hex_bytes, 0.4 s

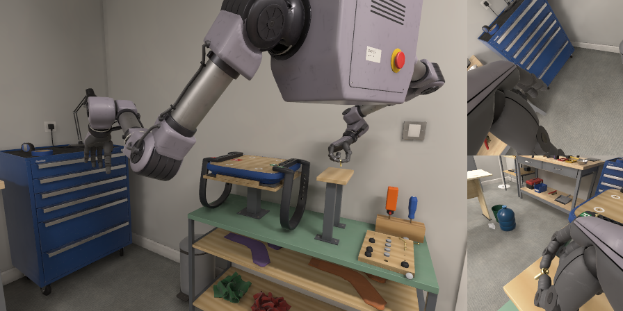R 464 212 1080, -6 84 -53, -100 -1 8, 0, tips 15 34 108, 22 55 109, 5 43 69, -12 41 61, -27 38 55. L -437 198 858, 0 100 0, 55 0 -84, 96, tips 15 12 123, 26 -105 124, 5 -106 125, -16 -106 122, -40 -102 103. Base. Camera 1263, 0 17 99, 100 -2 0

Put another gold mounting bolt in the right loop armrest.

53AADC5E17825CAACEFFB800800800800800800800800800800800800800800800800800800800800800000800800800800800800800800800800800800800800800800800800
